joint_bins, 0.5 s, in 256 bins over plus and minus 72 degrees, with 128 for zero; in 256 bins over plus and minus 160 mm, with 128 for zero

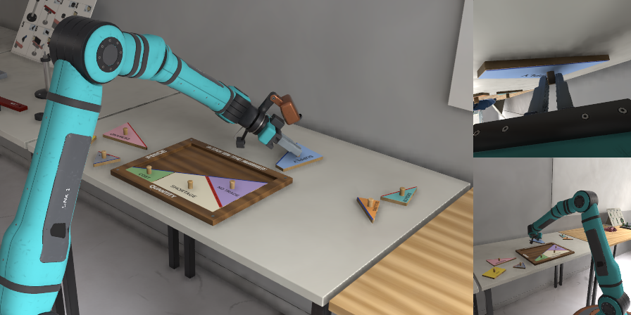R joints -23 20 103 -70 44 102, 890 188 29, 69 -42 -59, 52 85 0, 13. Base. Camera -124 -1105 776, 48 76 -43, 85 -53 1

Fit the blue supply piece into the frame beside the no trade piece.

129 121 130 132 121 115 0 128 128 128
